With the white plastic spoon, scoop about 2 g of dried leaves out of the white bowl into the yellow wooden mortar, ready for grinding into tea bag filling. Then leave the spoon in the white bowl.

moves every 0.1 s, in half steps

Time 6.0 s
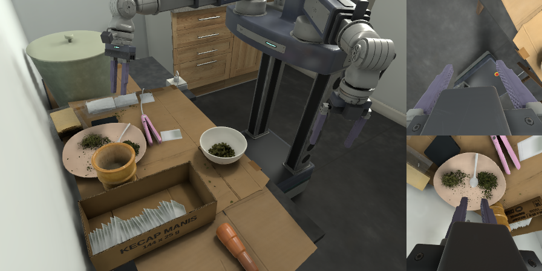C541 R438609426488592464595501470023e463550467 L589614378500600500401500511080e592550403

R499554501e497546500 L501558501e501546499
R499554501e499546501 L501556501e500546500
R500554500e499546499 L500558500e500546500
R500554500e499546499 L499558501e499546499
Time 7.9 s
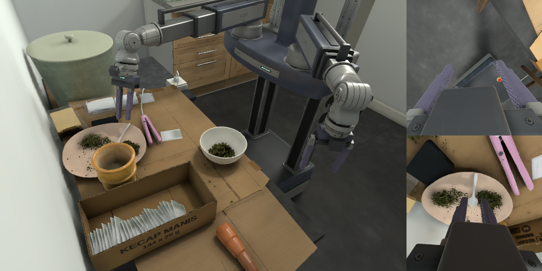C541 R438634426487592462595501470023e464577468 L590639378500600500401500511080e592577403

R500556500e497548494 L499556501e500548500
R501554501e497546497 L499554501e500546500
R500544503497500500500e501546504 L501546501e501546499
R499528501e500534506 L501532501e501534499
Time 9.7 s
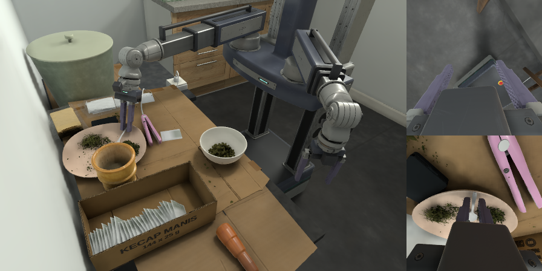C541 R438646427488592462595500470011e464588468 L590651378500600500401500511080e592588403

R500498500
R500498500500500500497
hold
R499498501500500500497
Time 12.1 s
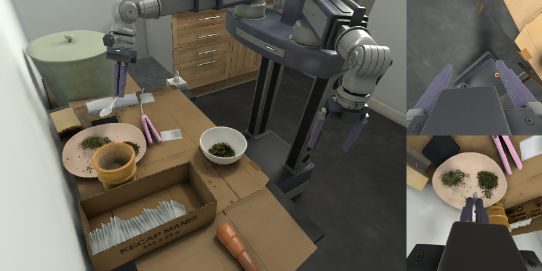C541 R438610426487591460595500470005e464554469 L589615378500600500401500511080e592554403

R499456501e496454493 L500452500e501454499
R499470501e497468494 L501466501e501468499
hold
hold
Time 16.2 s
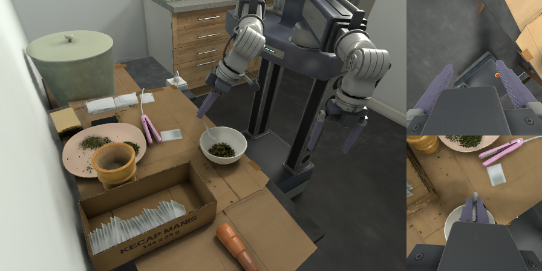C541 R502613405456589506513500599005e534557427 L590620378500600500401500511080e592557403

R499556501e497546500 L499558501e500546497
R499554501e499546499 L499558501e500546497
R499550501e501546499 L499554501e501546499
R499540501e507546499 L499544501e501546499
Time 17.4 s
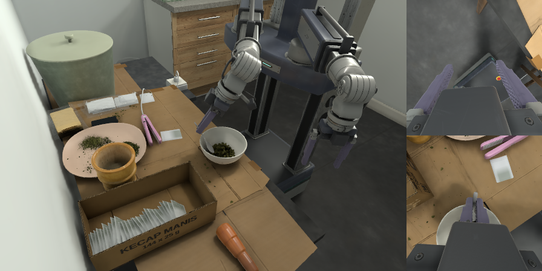C541 R502626405455589506513500599005e534570427 L590633378500600500401500511080e592570403

R503508500499500490500
R500508500499500490500
R501506501499500490500
R503506500500500492500
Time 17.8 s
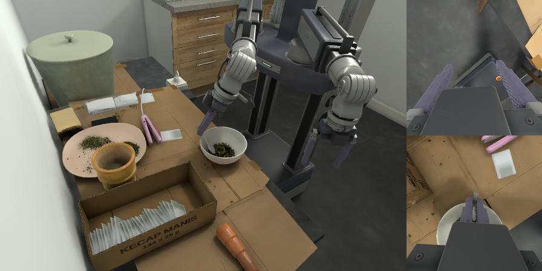C541 R502628405461592505513500599005e531570427 L590633378500600500401500511080e592570403

R504504501499500493500
R504504501499500493500
R504504501499500493500
R504504499499500493500
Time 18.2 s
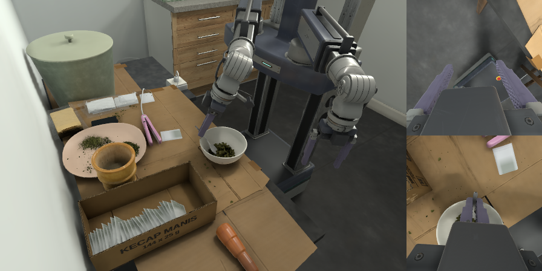C541 R504629405466594505513500599005e530570427 L590633378500600500401500511080e592570403

R506504500499500493500
R506502500499500493500
R506502500
R506502500500500494500
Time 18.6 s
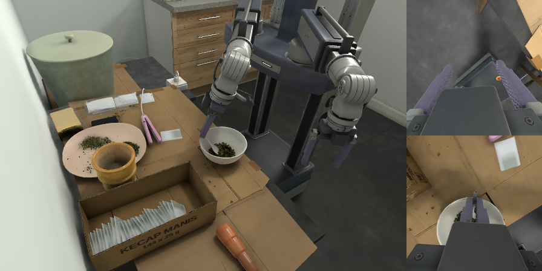C541 R505630405470595504513500599005e528570427 L590633378500600500401500511080e592570403

R507502502500500494500
R507502502499500496500
R507500502499500496500
R506500500499500496500
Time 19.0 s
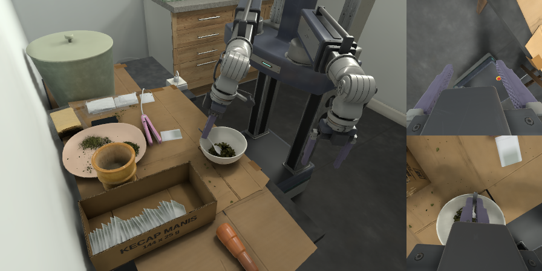C541 R507631405473596504513500599005e528570427 L590633378500600500401500511080e592570403

R506502500500500494500
R506502500500500494500
R506500500499500496500
R506500500499500496500
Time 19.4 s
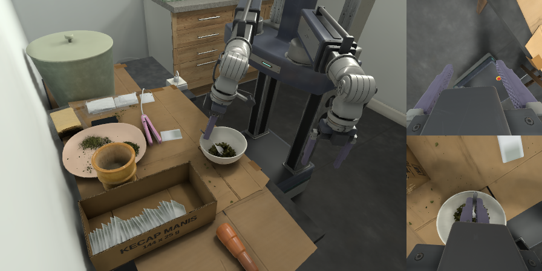C541 R508631404477597503513500599005e528570427 L590633378500600500401500511080e592570403

R507500502499500496500
R507500502500500494500
R507500502499500493500
R506500500
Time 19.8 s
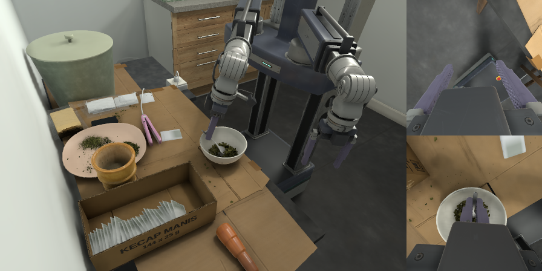C541 R510632404480598503513500599005e527570427 L590633378500600500401500511080e592570403

R506500500499500493500
R506502500499500490500
R501502501497500489500
R500502500497500489500
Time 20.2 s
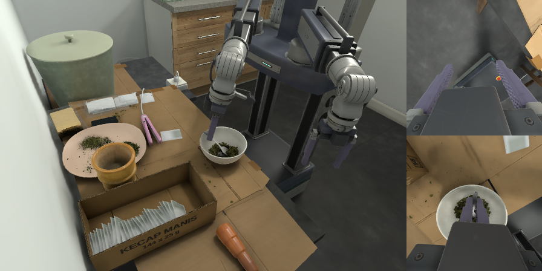C541 R511632404486599502513500599005e525570427 L590633378500600500401500511080e592570403

R500502500499500487500
R501500501497500486500
R501500501497500486500
R501498501499500487500
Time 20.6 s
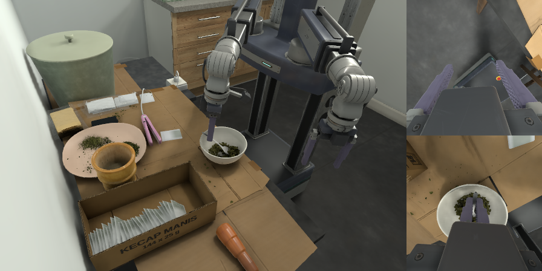C541 R511633404496600500513500599005e520570428 L590633378500600500401500511080e592570403

R503498500499500487500
R503498500499500487500
R501498501497500489500
R503496500497500489500
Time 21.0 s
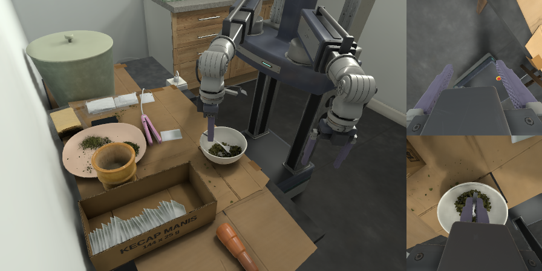C541 R512633404503600500513500599005e516570428 L590633378500600500401500511080e592570403

R504496501499500487500
R504496501497500486500
R499492501496500479500
R496486501496500470500
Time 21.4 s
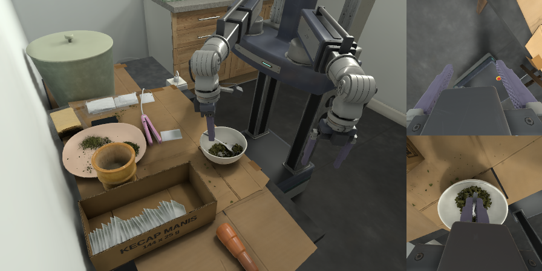C541 R512633404513599498513500599005e511570429 L590633378500600500401500511080e592570403

R491482503496500465500
R489476503496500465500
R487470504495500463500
R486468503495500466500
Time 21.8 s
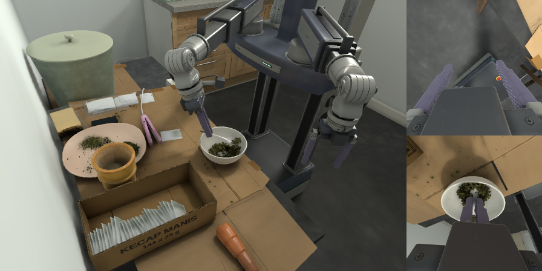C541 R510628404539592495513500599005e497570430 L590633378500600500401500511080e592570403

R490476504495500477500
hold
hold
R500498500
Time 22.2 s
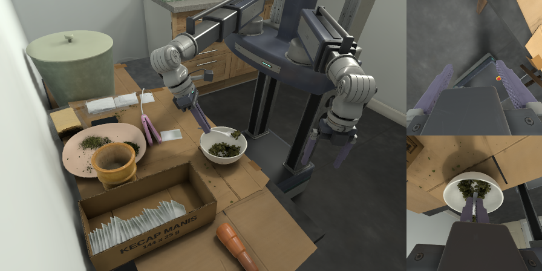C541 R509625404548587493513501599005e491570431 L590633378500600500401500511080e592570403

hold
hold
L501496501
R499490501e500490497 L501488501e501490499
R499474501e500476497 L499474501e501476499
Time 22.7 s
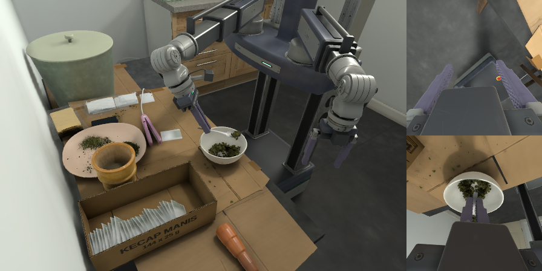C541 R509625404548588493513501599005e491570431 L590633378500600500401500511080e592570403

R499458501e499462499 L499456501e499462499
R500444503e496454499 L499444501e499454499
R500438503e493452498 L499438501e501452499
R499438501501500501500e493454498 L499438501e501454499
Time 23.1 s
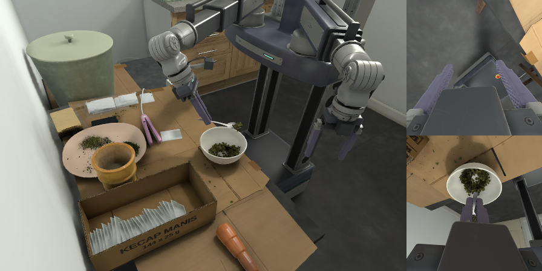C541 R509617404549587493513501599005e490561431 L590625378500600500401500511080e592561403

R500440500e496454496 L499438501e501454499
R500442500e499454499 L501438501e501454499
R500446503e503454500 L501442501e501454499
R499458501e507454499 L499452501e499454499
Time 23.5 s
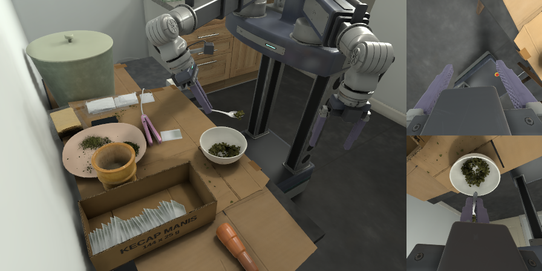C541 R509605404549587493513500599005e490551431 L590614378500600500401500511080e592551403

R499474501e506472500 L499470501e499472499
hold
hold
hold
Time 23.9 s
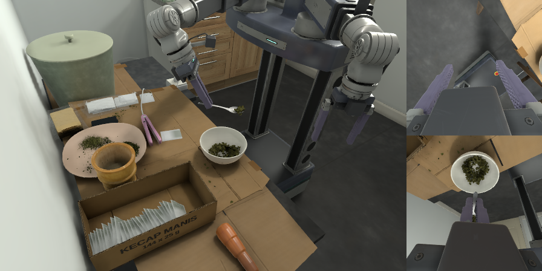C541 R509602404548588494513500599005e491547431 L590610378500600500401500511080e592547403

hold
R489498500500502500500
R475498497500506500500
R452498491500514500500
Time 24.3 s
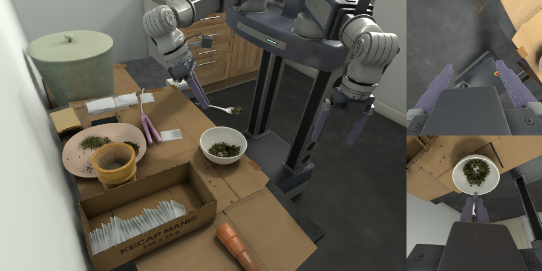C541 R507602404548588493515500599005e489547430 L590610378500600500401500511080e592547403

R431500486500518500500
R411500483501524501500
R401502478500526503500
R397502477500528503500 L499498501
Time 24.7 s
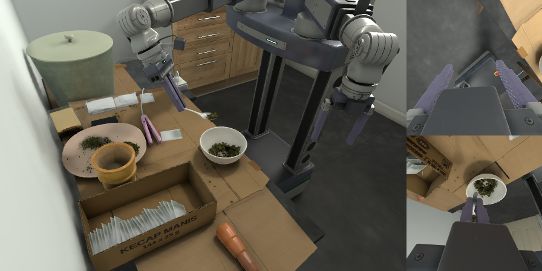C541 R490603400545588486530500595005e475547430 L590610378500600500401500511080e592547403

R397500477500528503500
R399500478501528501500
R400500477501528501500
R401500475500528503500
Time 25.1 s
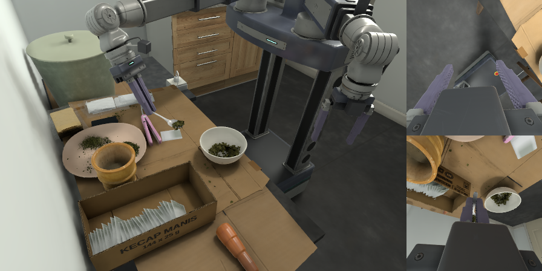C541 R467603394540589477551499586005e459547428 L590610378500600500401500511080e592547403

R403500474500528503500
R404500476500530503500
R404500473500530503500
R406500474500528503500
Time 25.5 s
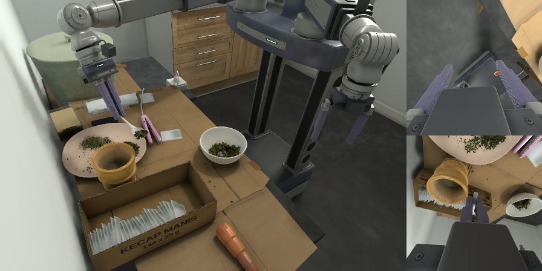C541 R447603388533589470567500574005e444547427 L590610378500600500401500511080e592547403

R413500473501526501500
R433500479501520501500
R456502486501512504500
R480510491507502513500
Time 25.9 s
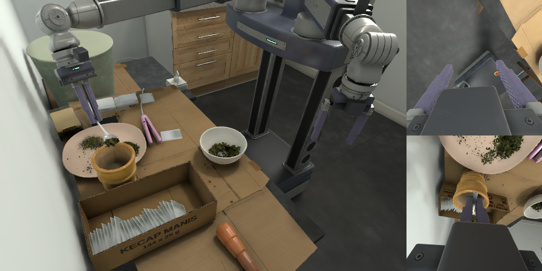C541 R435604384527591468576500565005e434547423 L589610378500600500401500511080e592547403

R493520493515494522500
R500524489523488530500
R503522486526486536500
R506518486526484539500
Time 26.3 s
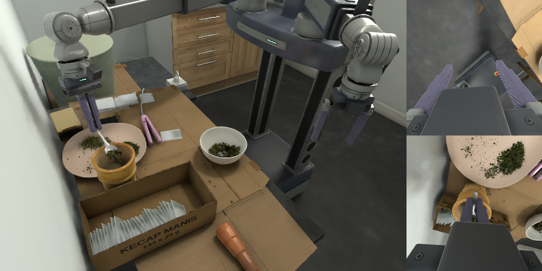C541 R435609381509598484569506572005e443547413 L590610378500600500401500511080e592547403

R506508486528482540500
R506500486529482542500
R506490483529482542500
R507482485528484540500
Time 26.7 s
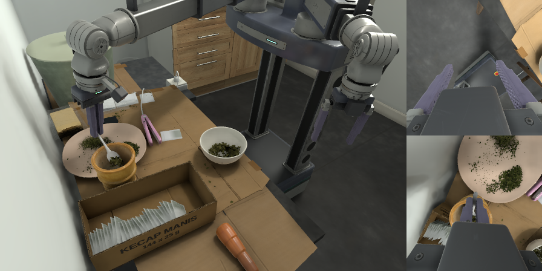C541 R436609378484599501559509581005e459547399 L590610378500600500401500511080e592547403

R509474486529484539500
R510464487529486539500
R513456485528486540500
R517448483526486542500
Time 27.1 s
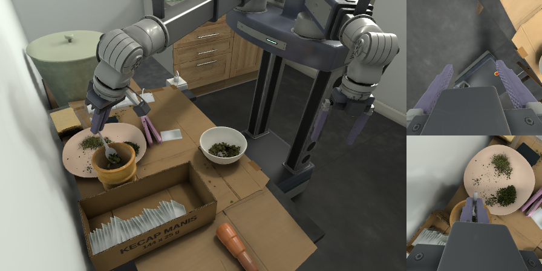C541 R438603375457589517548506588005e476547387 L590610378500600500401500511080e592547403

R520438483525484543500
R523430483525484543500
R526424484525486543500
R529418484523486544500
